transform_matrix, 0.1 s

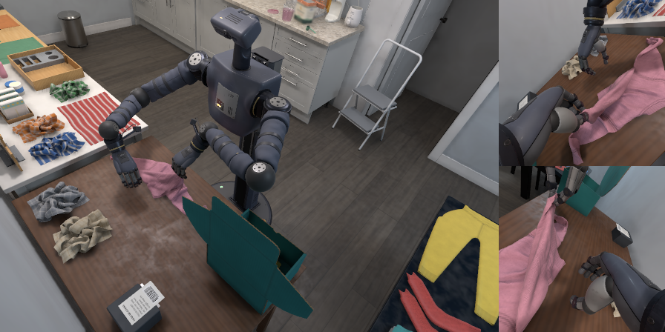R 537 -94 87, -5 1 -100, 15 99 0, 47, tips 15 16 124, 21 78 125, 4 78 125, -13 78 121, -28 80 109. L 394 47 148, -1 -5 -100, -97 24 0, 0, tips 17 -49 122, 20 -64 125, 5 -45 124, -13 -51 122, -28 -53 110. Base. Camera 877 757 1057, -56 -43 -71, -69 72 11
right matrix: -0.987 0.150 -0.051 0.537 0.149 0.989 0.011 -0.094 0.052 0.003 -0.999 0.087; gripper: 0.047; thumb: 0.015 0.016 0.124; index: 0.021 0.078 0.125; middle: 0.004 0.078 0.125; ring: -0.013 0.078 0.121; little: -0.028 0.080 0.109
left matrix: -0.238 -0.971 -0.008 0.394 -0.970 0.238 -0.051 0.047 0.051 -0.004 -0.999 0.148; gripper: 0.000; thumb: 0.017 -0.049 0.122; index: 0.020 -0.064 0.125; middle: 0.005 -0.045 0.124; ring: -0.013 -0.051 0.122; little: -0.028 -0.053 0.110
base: 0.000 0.000 0.000

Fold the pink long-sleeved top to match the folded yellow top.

right matrix: -0.986 0.158 -0.051 0.532 0.158 0.987 0.012 -0.086 0.052 0.003 -0.999 0.083
left matrix: -0.237 -0.971 -0.009 0.394 -0.970 0.237 -0.051 0.047 0.051 -0.004 -0.999 0.148; thumb: 0.021 -0.083 0.100; index: 0.020 -0.042 0.116; middle: 0.005 -0.037 0.119
